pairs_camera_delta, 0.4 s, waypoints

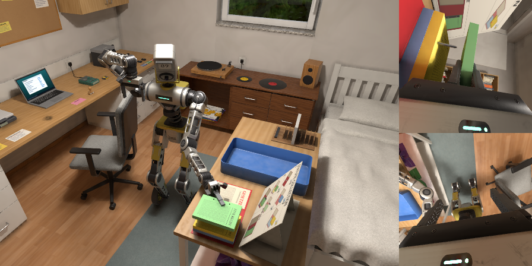R -369 -201 1566, -1 83 56, -94 -19 27, 110. L 109 350 1335, 38 52 -76, 1 -83 -56, 20. Base. Camera 1138, 1 -83 -56

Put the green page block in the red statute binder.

R: position x=+0 y=-1 z=+1 | L: position x=+0 y=+4 z=+5 rotation rx=-0.4 ry=+0.0 rz=+0.1 grip=-20
